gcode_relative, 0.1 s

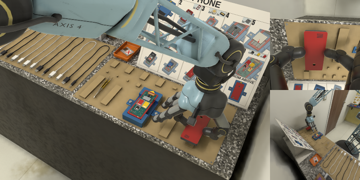R 865 -74 45, 0 0 -100, -60 80 0, 41, tips 0 -34 158, 30 111 168, 0 31 160, -30 111 167. Base. Camera 537 -428 673, 26 64 -72, 93 -37 0

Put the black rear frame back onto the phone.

G91 G1 X-2.6 Y3.1 Z1.9 A0.0 B0.0 C0.0 S26.4
